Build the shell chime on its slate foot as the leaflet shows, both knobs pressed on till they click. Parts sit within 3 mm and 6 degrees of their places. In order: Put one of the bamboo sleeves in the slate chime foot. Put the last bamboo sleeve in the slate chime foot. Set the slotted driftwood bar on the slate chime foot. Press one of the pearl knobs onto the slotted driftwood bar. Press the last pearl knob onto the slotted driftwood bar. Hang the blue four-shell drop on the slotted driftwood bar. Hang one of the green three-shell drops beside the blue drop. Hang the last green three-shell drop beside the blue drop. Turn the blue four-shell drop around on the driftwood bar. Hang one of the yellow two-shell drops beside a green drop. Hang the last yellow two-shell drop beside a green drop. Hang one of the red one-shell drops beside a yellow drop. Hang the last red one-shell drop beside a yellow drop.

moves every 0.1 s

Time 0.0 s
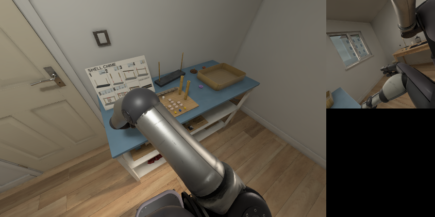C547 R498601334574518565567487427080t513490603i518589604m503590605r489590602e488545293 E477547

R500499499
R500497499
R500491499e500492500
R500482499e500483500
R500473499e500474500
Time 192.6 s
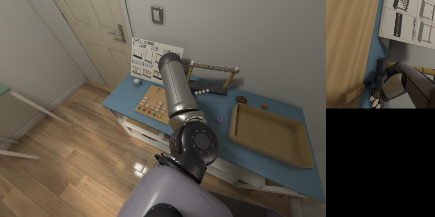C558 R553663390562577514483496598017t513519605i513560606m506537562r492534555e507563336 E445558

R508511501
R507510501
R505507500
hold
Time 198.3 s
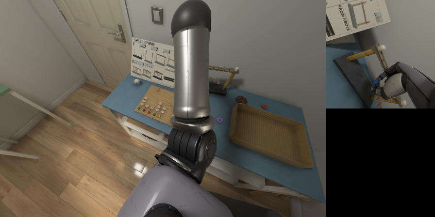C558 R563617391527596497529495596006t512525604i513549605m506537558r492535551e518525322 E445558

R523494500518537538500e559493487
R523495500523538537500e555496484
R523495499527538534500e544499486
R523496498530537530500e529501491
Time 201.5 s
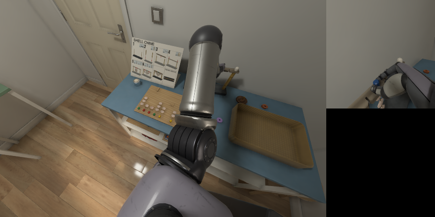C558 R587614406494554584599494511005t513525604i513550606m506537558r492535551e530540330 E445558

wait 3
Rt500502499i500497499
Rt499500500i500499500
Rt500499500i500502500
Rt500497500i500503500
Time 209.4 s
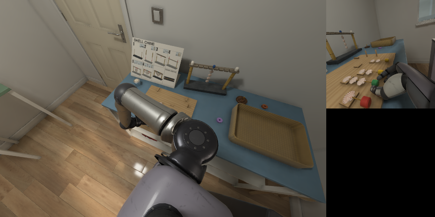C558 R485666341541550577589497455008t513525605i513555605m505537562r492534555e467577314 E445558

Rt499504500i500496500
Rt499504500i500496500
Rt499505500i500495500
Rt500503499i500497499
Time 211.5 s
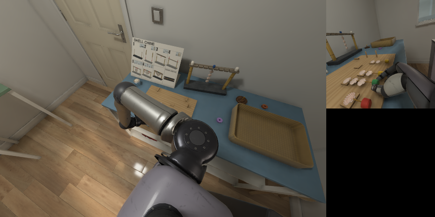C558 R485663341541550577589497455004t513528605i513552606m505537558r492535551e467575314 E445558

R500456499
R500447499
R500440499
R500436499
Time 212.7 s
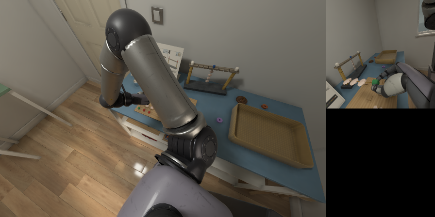C558 R485604341540550577589497455004t513528605i513553606m505537558r492535551e485524309 E445558

R500476499
hold
hold
hold
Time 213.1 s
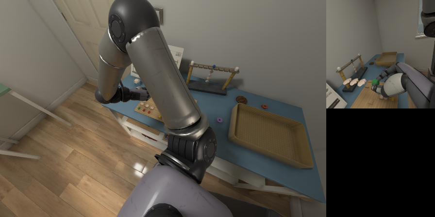C558 R485598341541550577589497455004t513528605i513553606m505537558r492535551e488521308 E445558

hold
R500499499
R502499502499501501500
R506499509498503502500e504497500
R513498517495504503500e508495500
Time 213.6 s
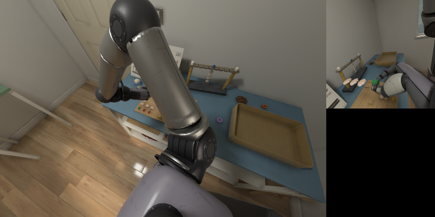C558 R485598342541551576589497454004t513528605i513553606m505537558r492535551e488521308 E445558

R519498526493505504500e511493500
R527496534490506505500e516492501
R535494541487506507500e519491501
R544492547485504508500e523489501
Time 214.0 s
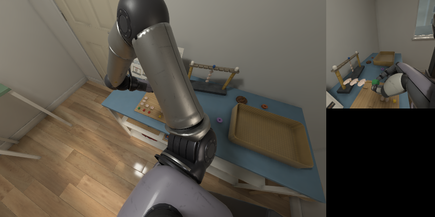C558 R493598352543561567585497448004t513528605i513553606m505537558r492535551e493518308 E445558

R553490550483502510500e527489501
R561487552482499510500e530490502
R568484550481497511500t502506498i501493498e532491502
R574482545481494511500e533493503
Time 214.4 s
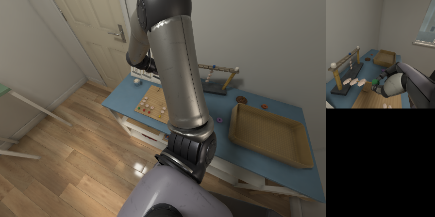C558 R512595369536578552585496448004t513528605i513552606m505537558r492535551e502515309 E445558

R578481539481492510500e533495503
R579480532481490509500e533497504
R579480526482489508500e533499505
R577481519484489507500t500506499e532501505
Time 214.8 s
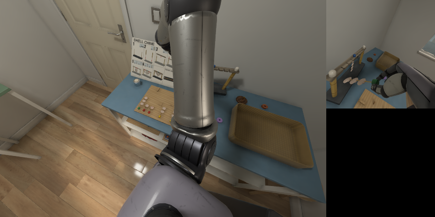C558 R537590381521591536590495457004t514528605i513552606m505537558r492535551e513514310 E445558

R574482513486489505500e530502504
R569483507487490504500e527503504
R561485503489490503500e524504503
R552487500490491502500e520504503
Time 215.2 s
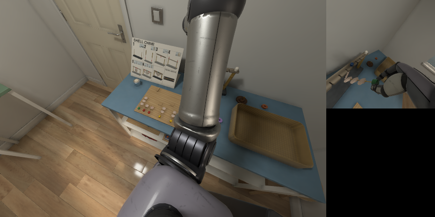C558 R560585384512597523595495469004t514528605i513552606m505537558r492535551e523514311 E445558

R541490498493493501500e517504502
R530492498495495501500e512503502
R518495498
hold
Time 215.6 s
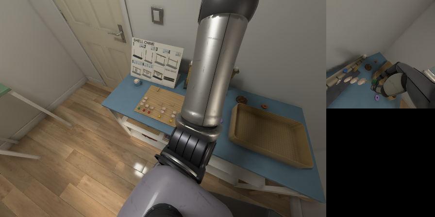C558 R572582383509598516597495476004t514528605i513552606m505537558r492535551e527515311 E445558

hold
hold
Rt499506498
hold
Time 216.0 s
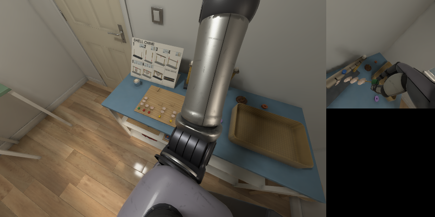C558 R573582383509598516597495476004t514528605i513552606m505537558r492535551e528515311 E445558

hold
R498499499
hold
hold
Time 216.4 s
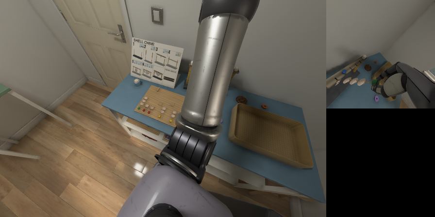C558 R573582383509598516597495476004t513528605i513552606m505537558r492535551e527515311 E445558

hold
R499511499499499500500e495504506
R499523499e490508511
R500533499e490511514
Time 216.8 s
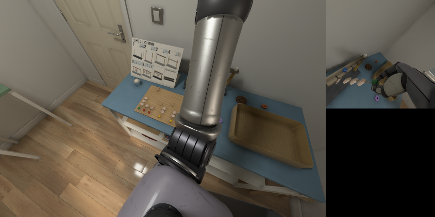C558 R572586383509598515597495477004t513528605i513552606m505537558r492535551e526516313 E445558

R500534499
R500524499
R500513498
hold
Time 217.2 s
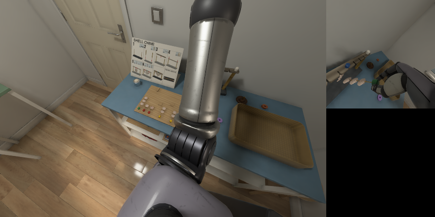C558 R573594383509598515597495477004t513528605i513552606m505537558r492535551e524519316 E445558

R499500498
hold
hold
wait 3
R500505505499500498500
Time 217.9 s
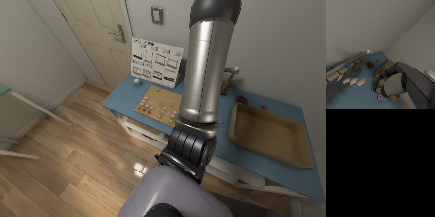C558 R573594383509598515597495477004t513528605i513552606m505537558r492535551e524519316 E445558

R501512512498500496500
R502520518
R503525521
R504527521
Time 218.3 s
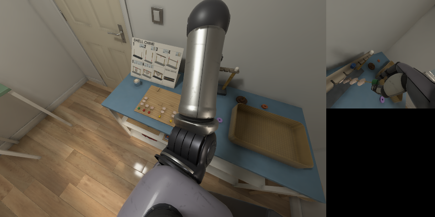C558 R574601389512598513597491477004t513528605i513552606m505537558r492535551e525525322 E445558

R504528520500499499500
R504527520
R504526520
R504520519
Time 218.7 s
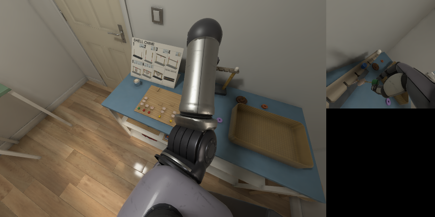C558 R575610396513598513597490478004t513528605i513552606m505537558r492535551e527536328 E445558

R504513517
R504507515
R503504514
R503502514501499501500
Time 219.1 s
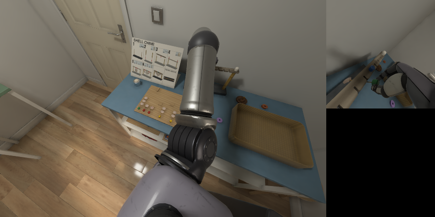C558 R577613402513598513597491478004t513528605i513552606m505537558r492535551e530544332 E445558

R503501514
R503500513
R503499512
R502499511
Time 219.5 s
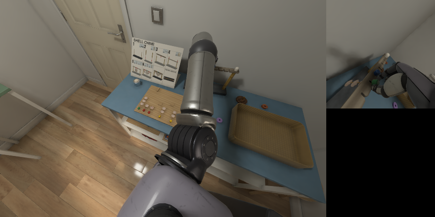C558 R578614406512598513597491479004t513528605i513552606m505537558r492535551e532550333 E445558

R502499510500499501500
R502501507
R502502505
hold
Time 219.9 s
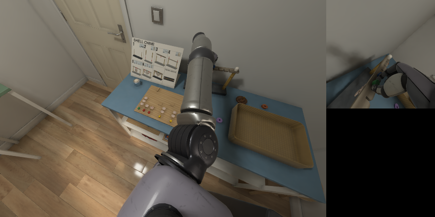C558 R579614409511599513598492479004t512528605i513552606m505537558r492535551e533557335 E445558

R500501500501500500500
hold
hold
hold
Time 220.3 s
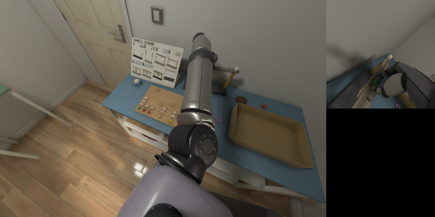C558 R579614410511598514598492479004t512528605i513552606m505537558r492535551e533558335 E445558

hold
hold
Rt502506499
hold
hold
